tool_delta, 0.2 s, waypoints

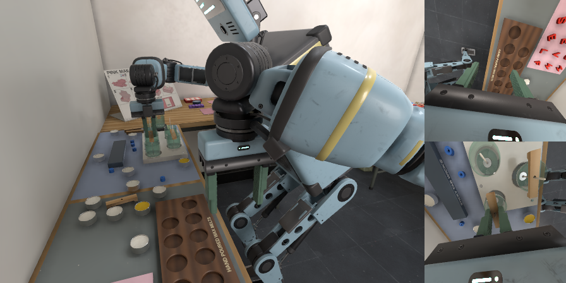R -230 310 799, 0 100 1, 96 -1 29, 15. L 35 245 321, 0 100 0, -96 0 -27, 70. Base. Camera 408, -1 40 92, 100 2 0

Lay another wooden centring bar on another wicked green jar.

R499500513500500500492 L500500500
